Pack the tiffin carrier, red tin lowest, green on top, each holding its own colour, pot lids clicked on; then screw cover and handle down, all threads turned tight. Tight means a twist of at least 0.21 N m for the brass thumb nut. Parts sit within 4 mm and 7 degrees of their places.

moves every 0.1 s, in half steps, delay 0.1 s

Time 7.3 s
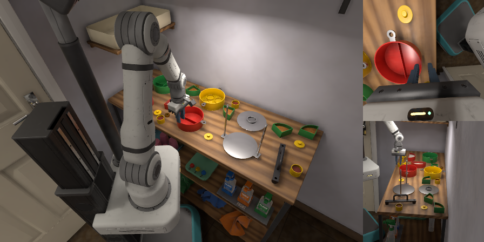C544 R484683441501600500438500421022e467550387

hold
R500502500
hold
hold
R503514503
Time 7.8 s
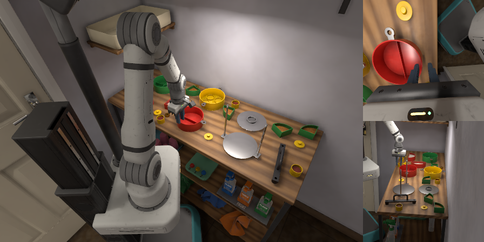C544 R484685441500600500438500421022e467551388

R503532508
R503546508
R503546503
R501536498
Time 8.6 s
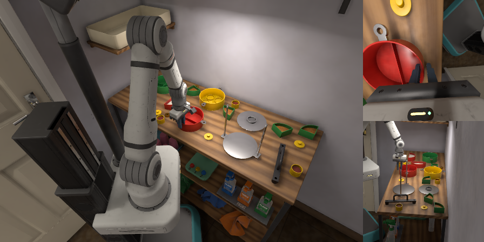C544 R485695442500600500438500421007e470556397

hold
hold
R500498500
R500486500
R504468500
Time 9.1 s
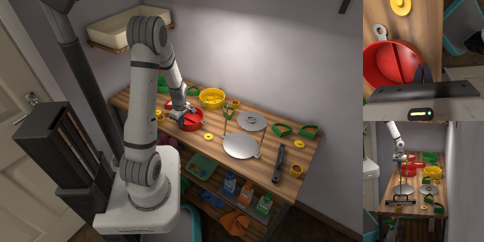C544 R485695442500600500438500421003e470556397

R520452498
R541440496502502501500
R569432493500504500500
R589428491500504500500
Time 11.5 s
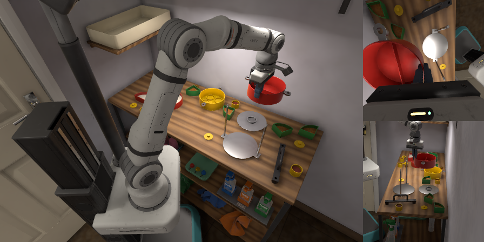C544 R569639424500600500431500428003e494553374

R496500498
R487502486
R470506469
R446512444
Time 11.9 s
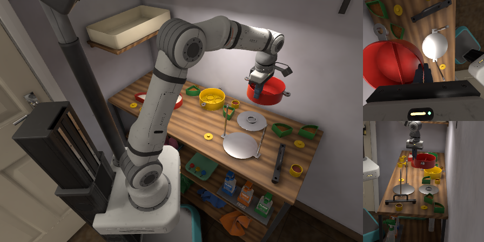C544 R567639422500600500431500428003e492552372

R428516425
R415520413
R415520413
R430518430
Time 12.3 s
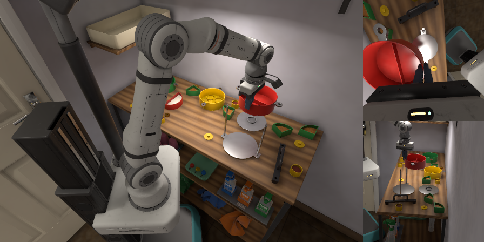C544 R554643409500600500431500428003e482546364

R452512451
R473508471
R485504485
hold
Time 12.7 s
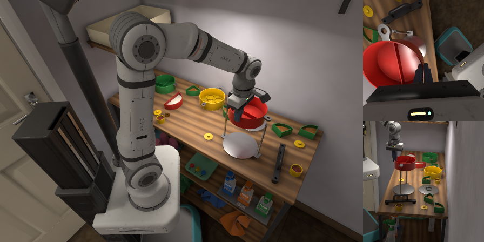C544 R543646397500600500431500428000e471543357

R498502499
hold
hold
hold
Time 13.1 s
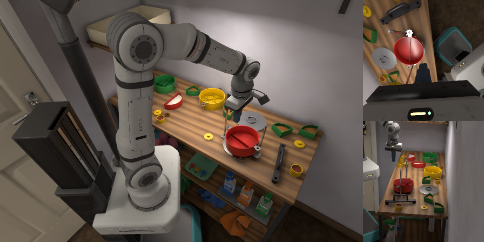C544 R542646397500600500431500428000e471543357

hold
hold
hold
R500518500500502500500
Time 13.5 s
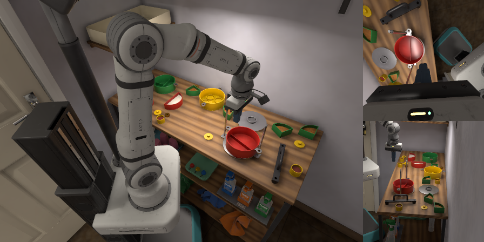C544 R542646397500600500431500428000e471543357

R500540500500506500500
R499574502500512500500
R498598504500514500514
R498614504500516500500
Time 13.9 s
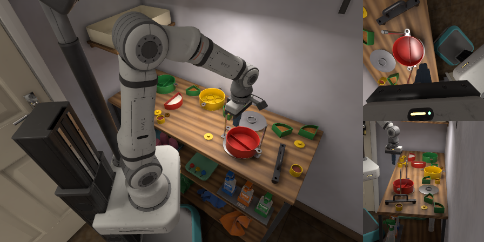C544 R542657397500600500427500432000e477545360

R499612502500516500522
R500590500500512500500
R498564499500506500500
R498536499501504498500
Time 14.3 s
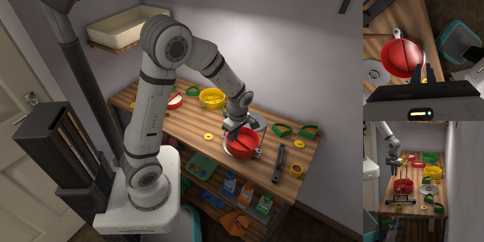C544 R542677398499600500421500439021e489549367

R499520502
R501508503
R500502500
hold
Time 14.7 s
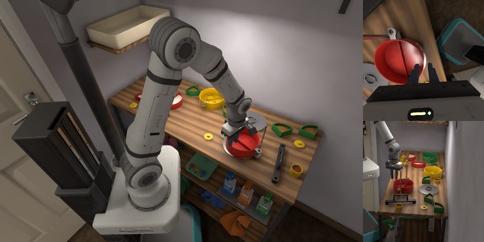C544 R542682398500600500420500440022e491550368

hold
R500516500
R500534500500498500500
R500546500
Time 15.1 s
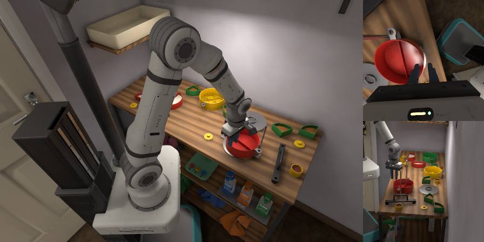C544 R542683398500600500420500440022e493551369

R500546500
R498534499
R498522499
hold
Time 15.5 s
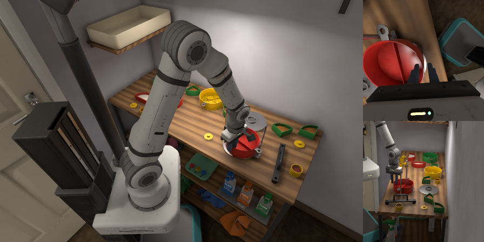C544 R542691398500600500421500439022e497554372

hold
hold
R500500500500500500478
hold
hold
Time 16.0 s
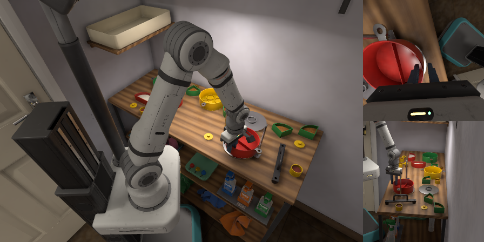C544 R542692398500600501421500439022e498555373

hold
hold
hold
R500492500
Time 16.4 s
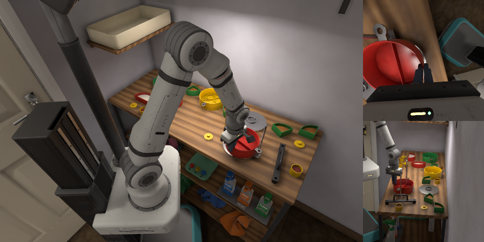C544 R542692398500600500421500439003e498555373

R499478502500502500500
R495462507500508500500
R492452509500512500500
R493438510501512498500
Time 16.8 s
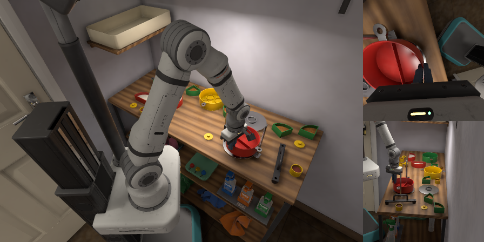C544 R541687398500600500418500442003e493552371

R495420507501508498500
R497404503
R499396502
R499396502
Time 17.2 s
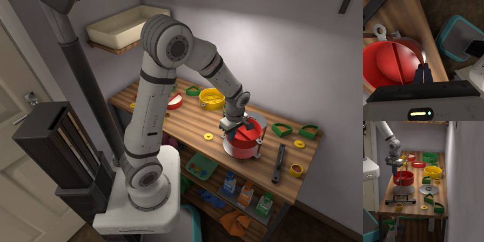C544 R540671400500600500416500446003e481546364

R499396502
R501408498500496500500
R503430493500488500500
R507454490500478500500
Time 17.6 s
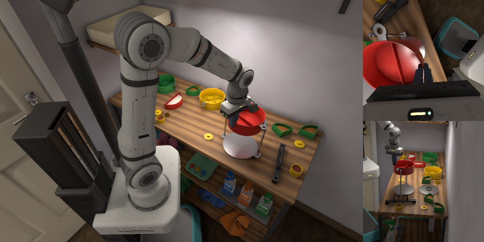C544 R540651399500600500417500444003e472543358

R509474489500470500500
R511486490500472500500
R508496492501482498500
R503498497501490498500
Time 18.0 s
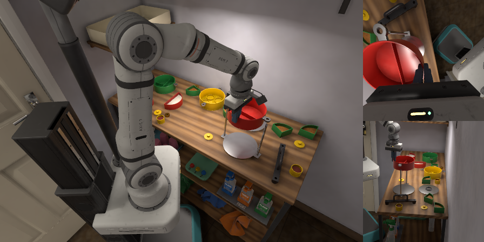C544 R542646397499600500428499430003e471543357

hold
hold
hold
R503514499
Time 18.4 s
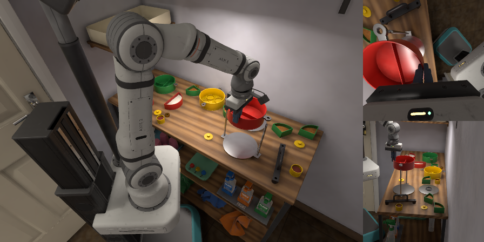C544 R542646397500600500431500428003e471543357

R503528499
R503532499
R500524500
R500518500
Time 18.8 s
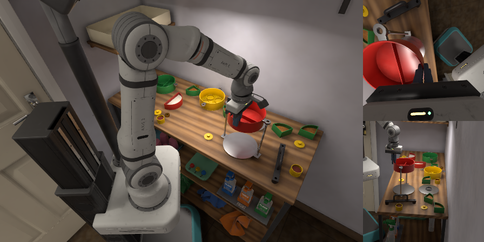C544 R543651397500600500431499428003e473543358

R500512500
R500506500
hold
hold
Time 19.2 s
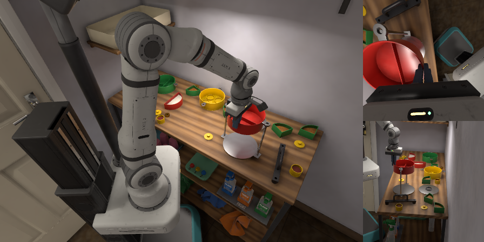C544 R543654397500600500431500428003e475544359

R500516500
R500534500
R500560500
R502576501
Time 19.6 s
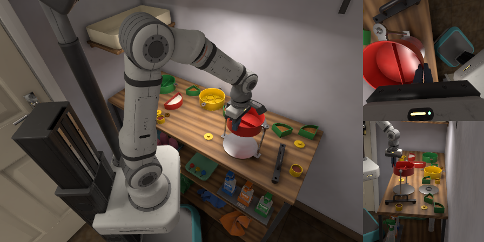C544 R543660397500600500431500428003e478545361

R500588500
R502592501
R500592500
R500588500
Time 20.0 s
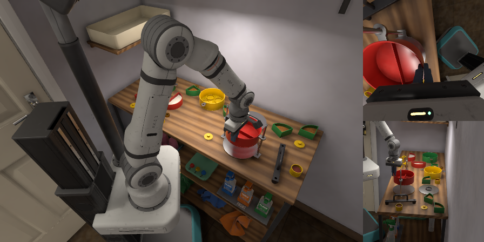C544 R543677397500600500431500428003e487548366

R500570500
R500552500
R500532500
R500520500500500500516
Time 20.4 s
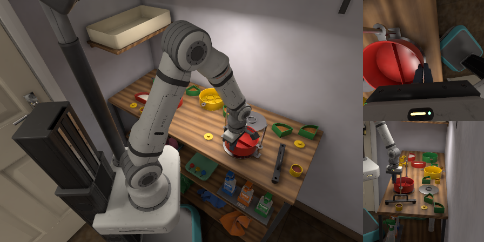C544 R543691397500600500431500428003e497554371

hold
hold
hold
R500496500
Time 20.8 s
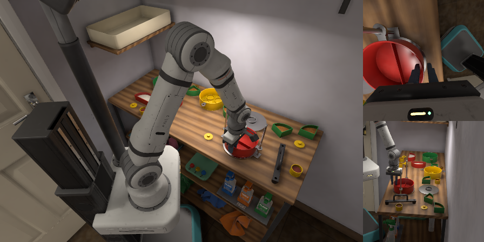C544 R543692397500600500431500428019e499555373

R500482500
R500466500
R498456499
R495456502500500500514
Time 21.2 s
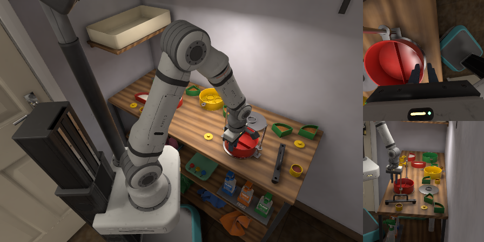C544 R543687397500600500431500428019e495552370

R482466512500498500500
R464480524500498500528
R438492543500498500500
R420496559500498500528
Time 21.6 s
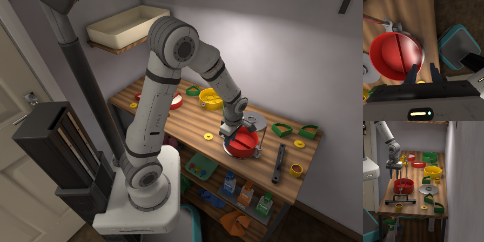C544 R536682402500600500431500427042e488550370

R410500577
R411502586500496500524
R413504595
R417506601501496503520
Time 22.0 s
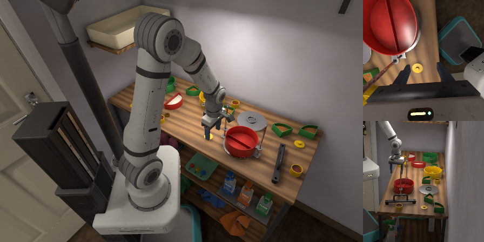C544 R518682418501600499433500426075e480549376

R423506606
R429506609501498503506
R432506612502498501500
R434508613502496501500
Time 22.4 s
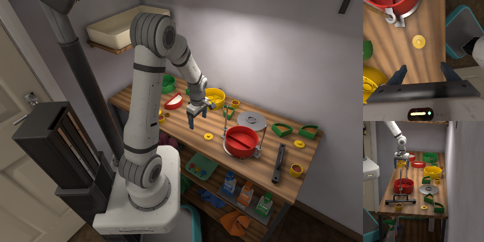C544 R504683437500600499434500425090e476551385

R437508615
R439508615
R438508617502496501500
R438508617
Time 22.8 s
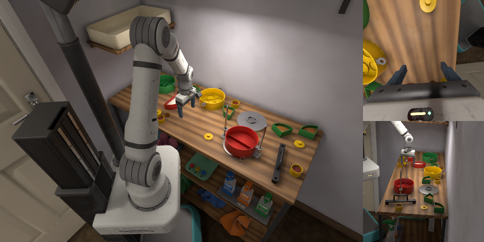C544 R490685463500600500436500423090e471559402

R441508616502496501500
R444508615
R447510608500498500500
R452508595500498500500
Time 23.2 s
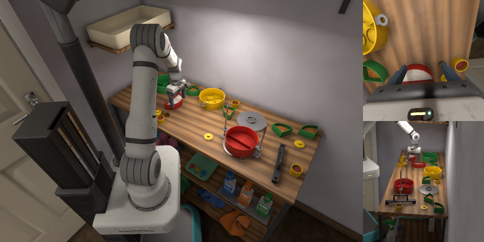C544 R478687486500600500438500422090e465569415

R465508572
R477506549502498501500
R485504529
R493504517
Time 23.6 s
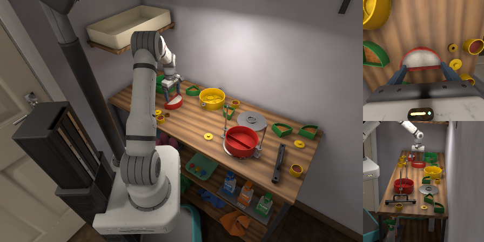C544 R472688498500600500439500421090e463575422

hold
hold
hold
R504512502
R505524504
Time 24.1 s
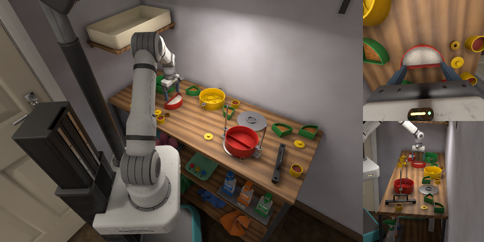C544 R472688499500600500439500421090e463576423

R505534504
R504532502
R502526501
R500516500500500500513
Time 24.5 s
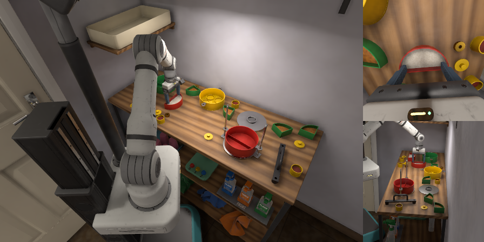C544 R473695499500600500439500421090e463580426

R500506500
hold
hold
R500498500
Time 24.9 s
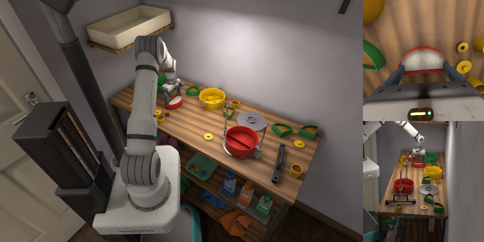C544 R473696499500600500439500421102e463580426

R501486498500498500500
R505470493500496500500
R521460483500490500500
R541458470500482500500
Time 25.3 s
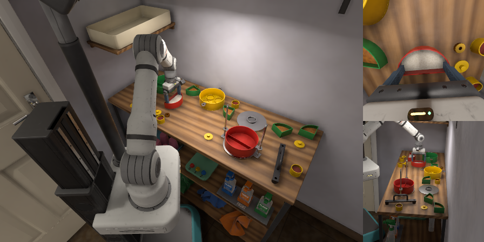C544 R474693498500600500440500420102e463579425

R565458452500470500500
R580458436500462500500
R592460429500458500500
R596466428500456500500
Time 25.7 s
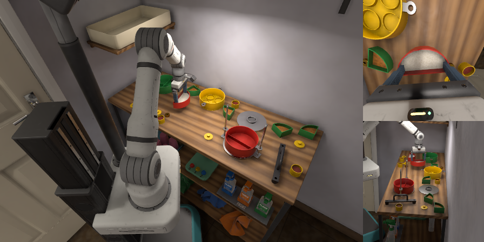C544 R487684488500600500459500409102e469571417

R597470427500456500500
R597474427500456500500
R599476427498456499500
R599480427498458499500
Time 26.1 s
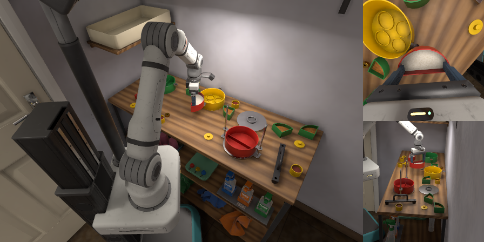C544 R507679473499600501489501401102e477563406

R600484426500458500500
R601486424500458500500
R600490421499460497500
R596490419499460497500
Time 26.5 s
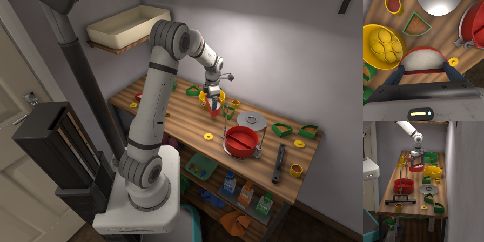C544 R530675456499600500522500402102e488560395

R592492413501460498500
R588494407500462500500
R580496402498462499500
R570498398498462499500
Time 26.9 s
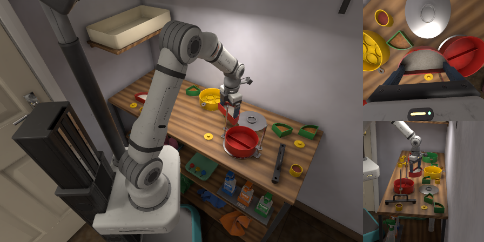C544 R548674437499600500548500412102e495558386

R556500396501462498500
R543504401501464498500
R527508422498472499500
R514510447498480499500
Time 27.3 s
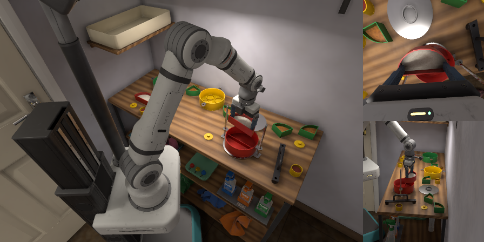C544 R558675418500600500568500426102e499557378

R506512472498488499500
R502510486
R500506496500498500500
hold
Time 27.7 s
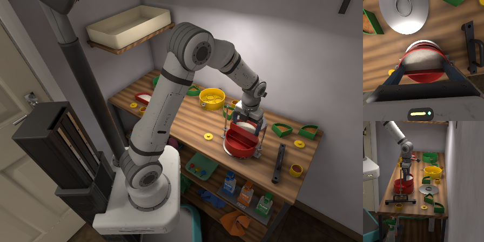C544 R559677414500600500572500430102e500557376

hold
R500498500
hold
R501504498
R501514498
R501526498
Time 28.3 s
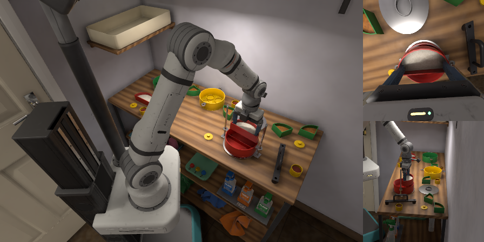C544 R559678413500600500572500431102e500557377

R501534498
R500538500
R500538500
R502536501
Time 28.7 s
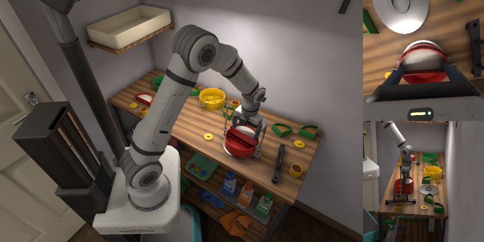C544 R559684413500600500572500430102e503559378

R500532500
R500526500
R500518500
R500510500
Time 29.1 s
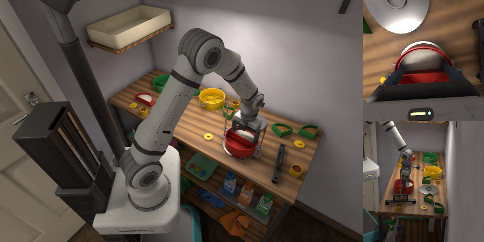C544 R559692413500600500572500431102e507563381

hold
hold
R500502500500500500490
hold
